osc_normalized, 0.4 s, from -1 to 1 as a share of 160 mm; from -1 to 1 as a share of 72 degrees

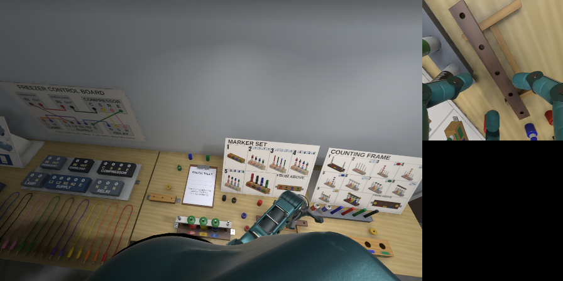R 102 -452 864, 0 0 -100, 19 98 0, 56, tips 0 -36 152, 31 18 153, -31 18 153. Base. Head -35 52. Camera 91 -44 1706, 51 -35 -79, -57 -82 0

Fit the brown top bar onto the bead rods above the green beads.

[-0.008, 0.006, -0.197, 0.000, 0.000, 0.000, 0.24, 0.000, 0.000, 0.000, 0.000, 0.000, 0.000, 0.000, 0.000, 0.000, 0.000, 0.000, 0.000, 0.000, 0.000]
